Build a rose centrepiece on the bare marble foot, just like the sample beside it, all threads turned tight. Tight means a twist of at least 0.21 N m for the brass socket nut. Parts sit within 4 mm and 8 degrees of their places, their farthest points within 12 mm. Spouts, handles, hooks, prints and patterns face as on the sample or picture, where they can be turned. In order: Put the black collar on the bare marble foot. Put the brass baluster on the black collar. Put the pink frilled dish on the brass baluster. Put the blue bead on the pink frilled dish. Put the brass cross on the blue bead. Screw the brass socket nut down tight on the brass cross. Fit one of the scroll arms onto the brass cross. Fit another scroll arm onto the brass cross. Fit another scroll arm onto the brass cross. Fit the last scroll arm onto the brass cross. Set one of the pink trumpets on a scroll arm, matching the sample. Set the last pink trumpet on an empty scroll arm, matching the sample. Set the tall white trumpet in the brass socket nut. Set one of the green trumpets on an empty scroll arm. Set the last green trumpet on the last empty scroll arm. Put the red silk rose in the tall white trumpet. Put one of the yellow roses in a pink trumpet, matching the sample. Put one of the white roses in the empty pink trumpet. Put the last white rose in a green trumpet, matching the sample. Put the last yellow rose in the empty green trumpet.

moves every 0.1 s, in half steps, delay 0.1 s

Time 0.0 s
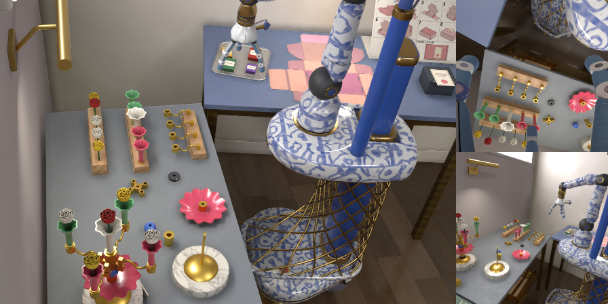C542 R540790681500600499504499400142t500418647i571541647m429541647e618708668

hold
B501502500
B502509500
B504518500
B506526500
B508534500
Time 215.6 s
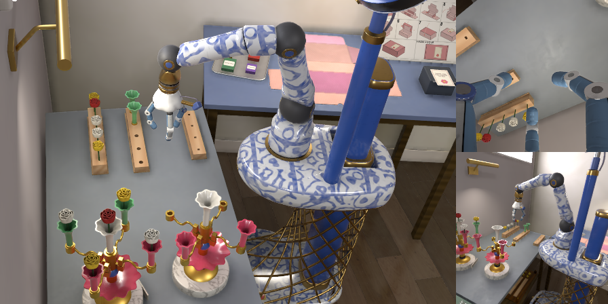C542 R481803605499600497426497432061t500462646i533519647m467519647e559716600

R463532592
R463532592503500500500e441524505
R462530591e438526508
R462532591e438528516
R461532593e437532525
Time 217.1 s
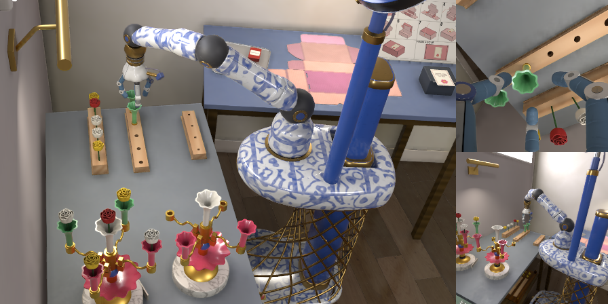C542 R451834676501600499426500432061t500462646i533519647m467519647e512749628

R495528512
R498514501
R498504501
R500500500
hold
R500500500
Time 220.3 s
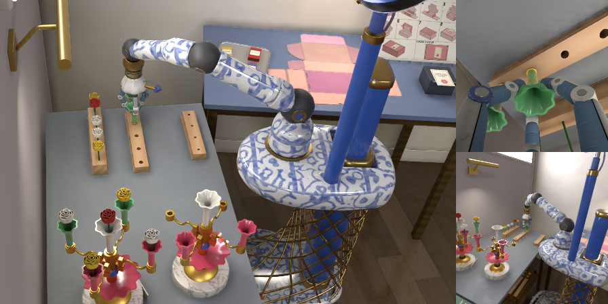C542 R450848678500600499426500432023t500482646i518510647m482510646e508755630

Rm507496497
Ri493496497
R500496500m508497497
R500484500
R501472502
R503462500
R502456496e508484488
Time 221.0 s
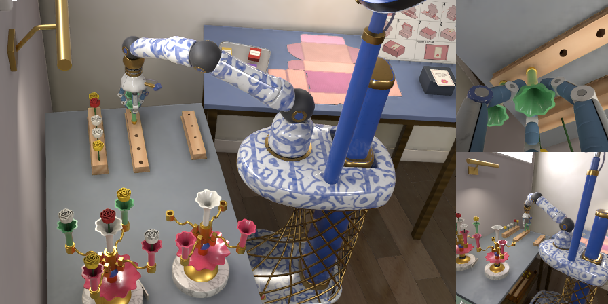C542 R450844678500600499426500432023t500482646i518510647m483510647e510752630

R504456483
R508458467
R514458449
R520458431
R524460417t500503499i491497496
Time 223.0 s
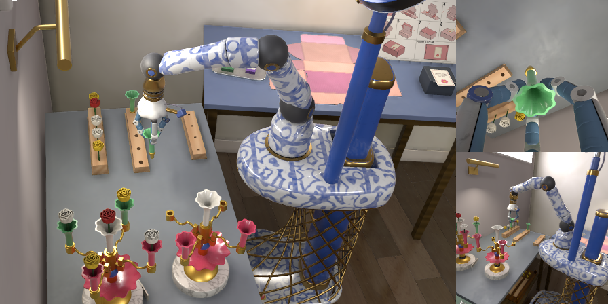C542 R474805591499600496426497433023t500482646i518510647m483511646e555721591

R525468405497500500500
R525470405
R526472404497500500500
R526472404e518510474
R528472403e517514470
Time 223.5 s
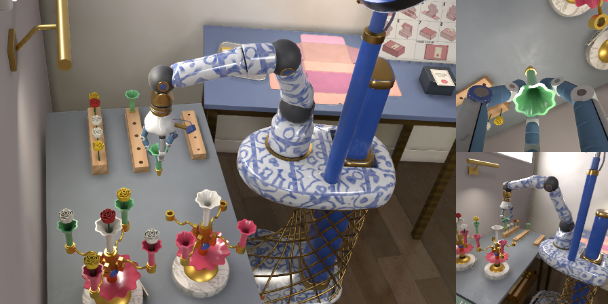C542 R482797564499600495426496433023t500482646i518510647m483511646e561722585

R526474401497500500500e512514471
R525480405e507516471
R524488414t500501500i491497496e504520471
R520498428e502520475
R514508446e502516480
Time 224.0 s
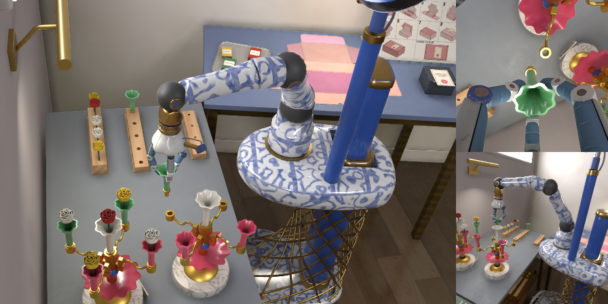C542 R489792539499600494426495433023t500482646i518510647m483511646e563727577

R508516469e502510487
R504520486e503506492
R502512496e503502497
Ri491498496e501500502
R500498503498500501500
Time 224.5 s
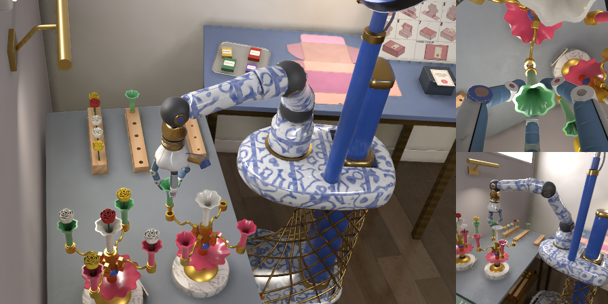C542 R490796533499600494426495433023t500482646i518510646m483510646e563729575

hold
hold
R500506500500500497500
R500514500
R501514502
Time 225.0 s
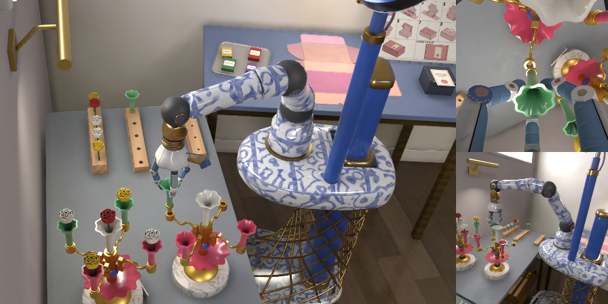C542 R490796533500600493426495433023t500482646i518511646m483510646e563729575

R501514502
R501516502
R500520500
R502522499
R500518500
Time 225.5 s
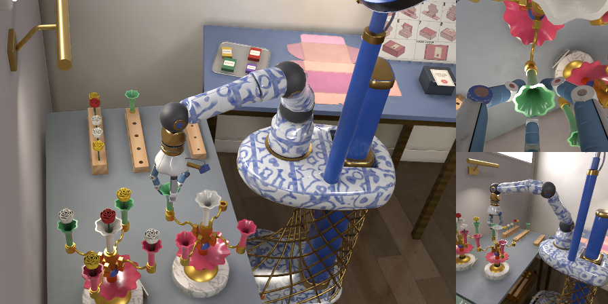C542 R491802533500600493426496433023t500482646i518511646m483510646e563730574

R500510500
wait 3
Ri493498498m507498498
Rt500501500i498499499m502499499
Rt500499500i501500500m499500500
Rt500498500i501501500m499501500
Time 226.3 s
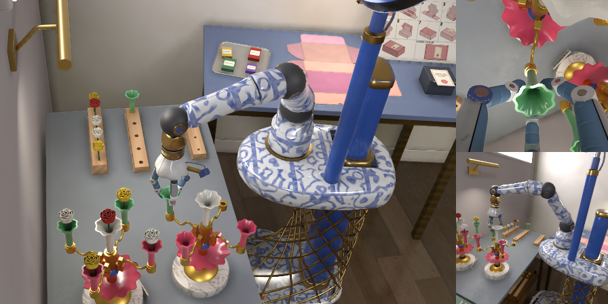C542 R491804533500600493426495433026t500481646i519511647m481511647e563730574

Rt500497500i501501500m499501500
Rt500497500i502501500m498501500
Rt500494500i505503500m495503500
Rt500488501i509505500m491505500
Rt500484501i513507500m487507500
Ri510505500
Rt500493500
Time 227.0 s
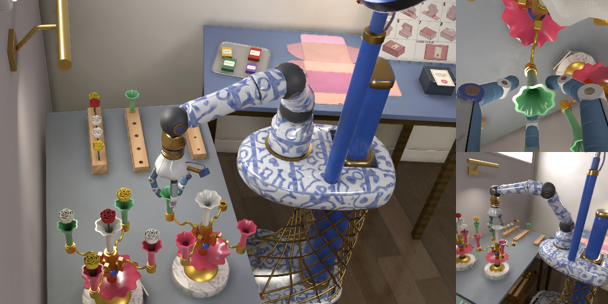C542 R491804533500600493426495433051t500466647i529517647m471517647e563730574

hold
Ri501501500
hold
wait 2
R500486500
R501470502
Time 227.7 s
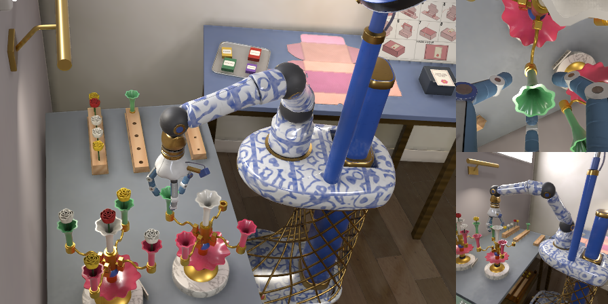C542 R491802533500600493426495433061t500462647i533519647m467519647e563730574

R500456506
R497450508
R494456518e499494508
R492466533
R488476547
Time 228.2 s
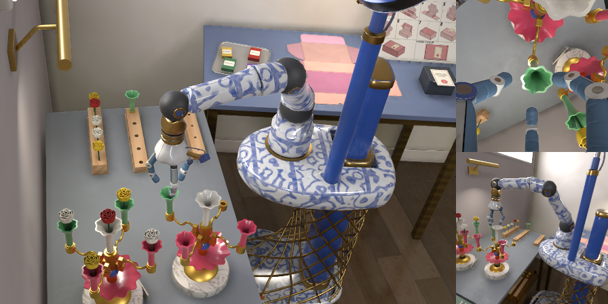C542 R490791537500600493426495433061t500462647i533519647m467519647e563727577

R482486562
R480494575502500499500
R478502585
R474510593503500500500
R472514600e492488525
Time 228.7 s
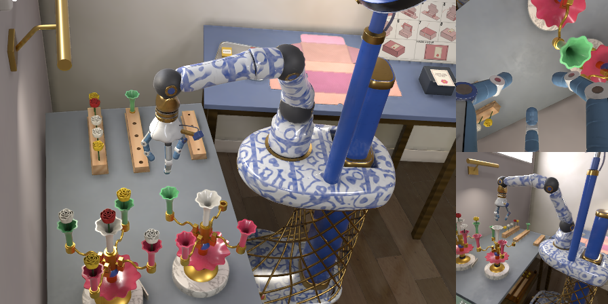C542 R484791558500600494426496433061t500462647i533519647m467519647e561722586

R473518601503500500500e490490522
R475520597e485492523
R474522599e480496523
R474522599503500500500
R472524600
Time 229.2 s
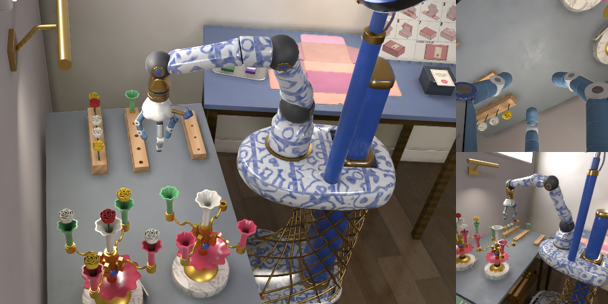C542 R476796585500600495426497433061t500462647i533519647m467519647e556720592

R474524599
R474524599503500500500
R475522597e463512516
R472522597e460514515
R474524599e456516522
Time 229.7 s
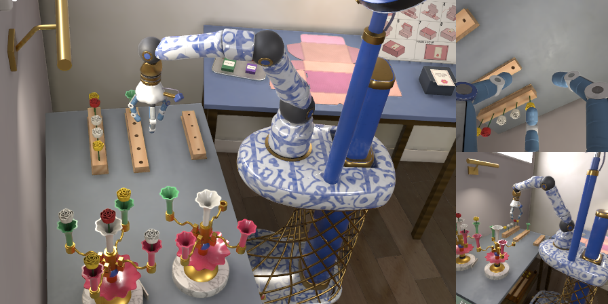C542 R469803613500600496426497433061t500462647i533519647m467519647e546722598

R474524599503500500500e454518526
R474522599e452520527
R472522597
R472524597
R474524599503500500500
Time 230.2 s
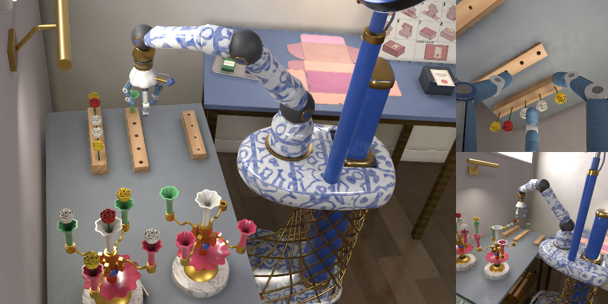C542 R461810640501600497426498433061t500462647i533519647m467519647e532728607

R474524599
R474524599e452536546
R475526597503500503500e454540547
R475528597
R474530596
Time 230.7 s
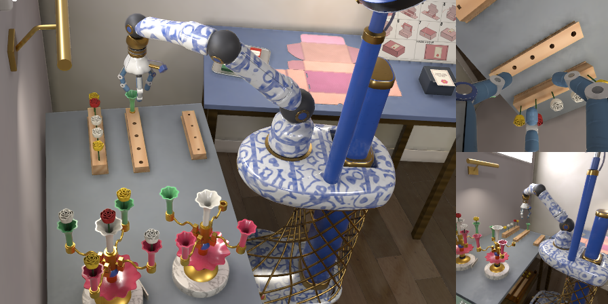C542 R454817667500600498426499432061t500462647i533519647m467519647e519739621

R474536596503502500500
R476542592
R478542576
R484542561
R488546547
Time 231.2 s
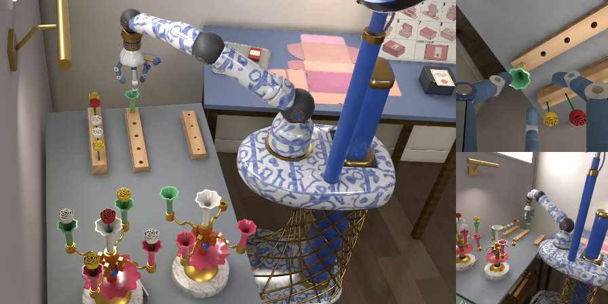C542 R448828690501600499426500433061t500462647i533519647m467519647e510754640

R490546535
R493542519e488532510
R498534507
R498518501
hold
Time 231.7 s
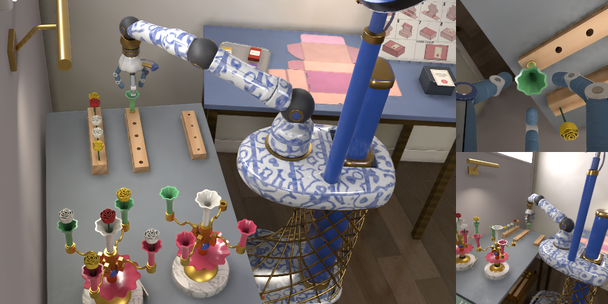C542 R446838695501600499426500433061t500462647i533519647m467519647e507761644

hold
hold
R502510499
R503522500
R501532502
R500536500
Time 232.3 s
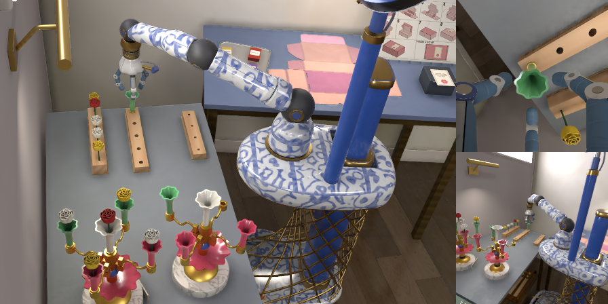C542 R446841695500600499426500433061t500462647i533519647m467519647e507762644

R500532500
R500524500
R500514500
hold
hold
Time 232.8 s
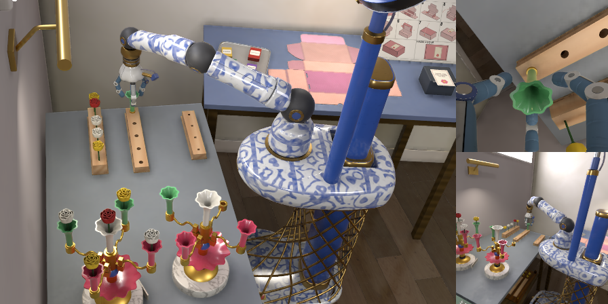C542 R446848695500600499426500433061t500462647i533519647m467519647e506765644

Rt500503500i497498500m503499500
Rt500506500i495497500m505498500
hold
Rt500506500i495497500m504497500
Rt500506500i495497500m504497500
Rt500506500i495497500m504497500
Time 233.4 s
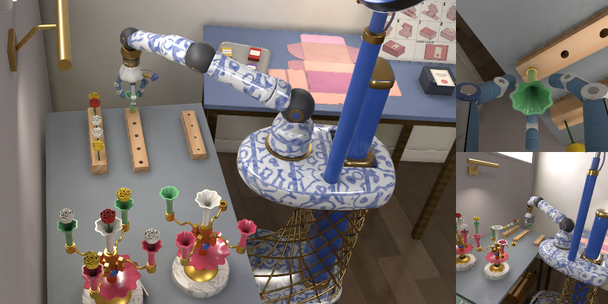C542 R446848695500600499426500433046t500470647i527516647m472516647e506765644

Rt500506500i495497500m505497500
Rt500506500i495497500m505498500
Rt500506500i495497500m505498500
Rt500506500i495497500m505497500
Rt500506500i495497500m504497500
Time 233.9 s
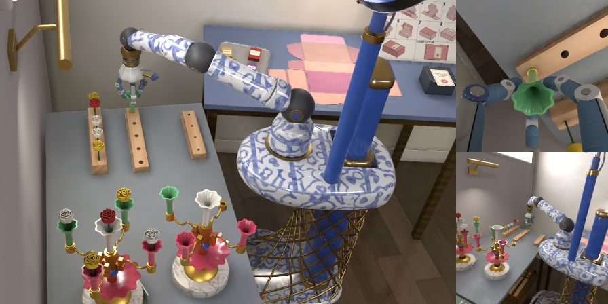C542 R446848695500600499426500433030t500479647i520512647m479513647e506765644

Rt500506500i495497500m504497500
Rt500501500i499499500m505497500
Rt500502499i497498498m503498499
Rt500505497i492495496m507496496
hold
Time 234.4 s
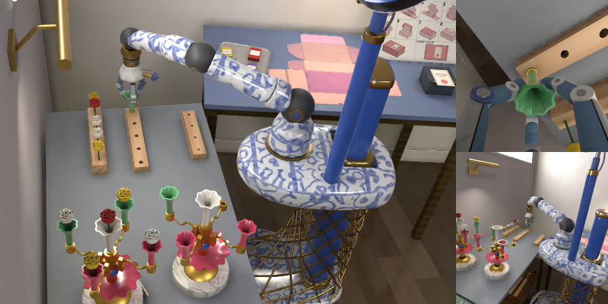C542 R446848695500600499426500433025t500482647i519511647m481511647e506765644

Rt500504498i494496497m505497497
Rt500503499
hold
hold
R500484500
R502468499
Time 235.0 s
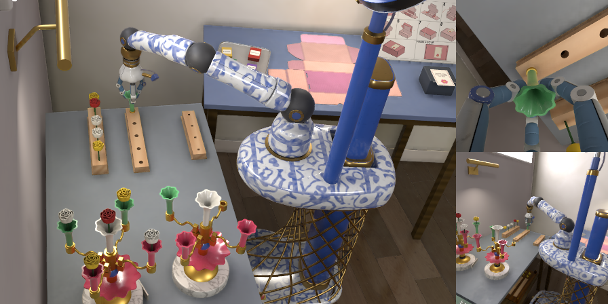C542 R446847695500600499426500433023t500483646i518510647m481510646e506764644

R502458499
R503456495
R510456484t500504499i493496497m506497498
R520460468i492496497m507497498
R530458446m508497497
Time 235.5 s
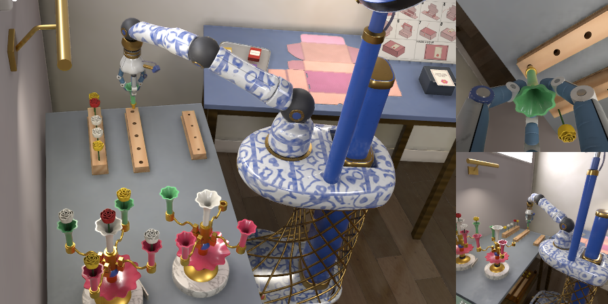C542 R448835691500600500426500433023t500483646i518511647m481511647e509755639

R537458429e528434428
R545458417498500501500t500504498e537432424
R549462413i492495496e546434427
R551466412497500500500e554436433
R550468410e557440441
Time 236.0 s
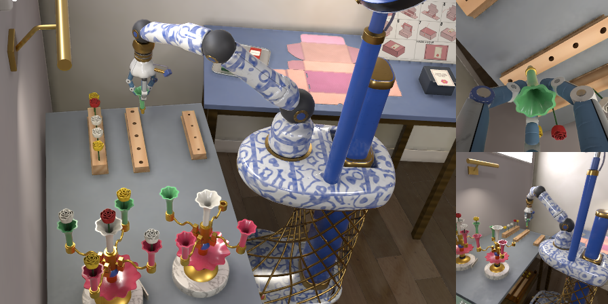C542 R462824667498600498426497433022t500484646i518510647m482511647e521736620

R548470409497500500500e562446447
R551470409e569450452
R551470409497500500500e571452457
R550470410e575456465
R548472409497500500500e577458474
